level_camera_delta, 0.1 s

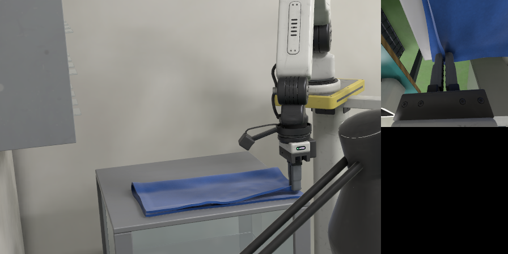R 186 423 1214, 0 100 0, -22 1 97, 3. Camera 1327, -1 23 97, 100 6 0

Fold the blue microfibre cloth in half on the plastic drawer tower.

R501500500500500500517
